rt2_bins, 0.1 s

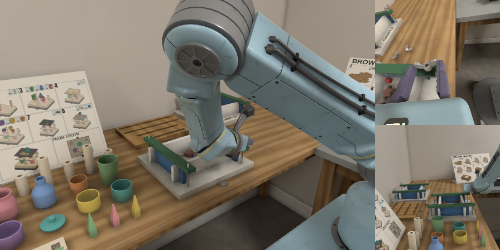R 422 -13 908, 19 -92 -35, -98 -21 0, 41. Camera -42 525 1251, 75 -53 -39, -58 -82 -1

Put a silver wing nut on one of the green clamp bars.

0 128 129 127 128 128 128 145
